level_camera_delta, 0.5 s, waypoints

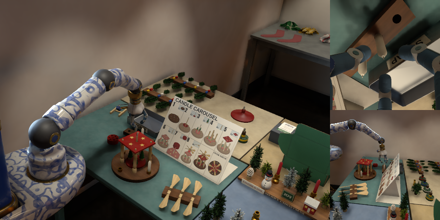R -65 1097 1695, 6 98 18, 30 -19 93, 41, tips 0 -28 147, 24 14 147, -25 15 146. Base. Camera 1937, 4 51 86, 100 -9 0

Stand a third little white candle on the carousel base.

R501529500500500500481t500510500i491494499m508495500 B500500500
